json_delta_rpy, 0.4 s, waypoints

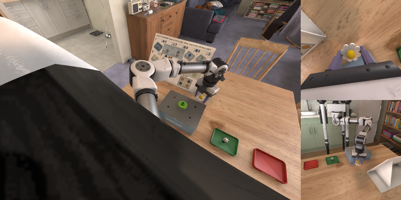R 769 81 60, -1 0 -100, -31 -95 0, 54. Base. Camera 230 47 589, 49 39 -78, 62 -78 0

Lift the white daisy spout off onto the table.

{"arm": {"position": {"x": 3.7, "y": -1.2, "z": -44.1}, "rotation": {"roll": 0.3, "pitch": -0.5, "yaw": 0.4}, "grip": 0.40}}
